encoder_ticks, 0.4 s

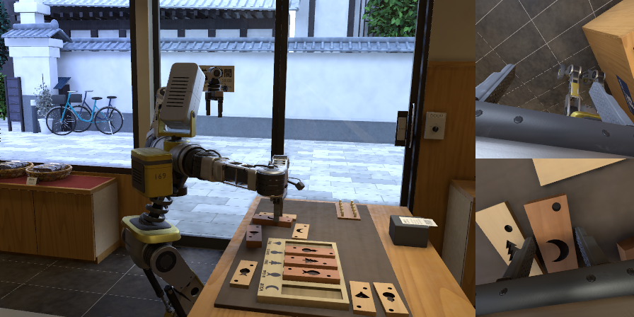R joints 85 81 -85 130 -91 91 98, 319 -309 885, 0 0 -100, -76 -65 0, 60. L joints -26 142 39 59 131 -112 7, 432 376 1220, 0 0 -100, 0 -100 0, 110. Torso joints 342. Base. Camera -669 -1504 1403, 55 82 -19, 83 -55 2
3012,2971,1083,3528,1018,3079,3168,60,1754,3669,2495,2717,3536,771,2128,110,342,0,0,2048

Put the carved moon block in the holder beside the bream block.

3029,2973,1045,3530,1005,3059,3168,60,1753,3670,2495,2714,3536,770,2127,110,341,0,0,2048
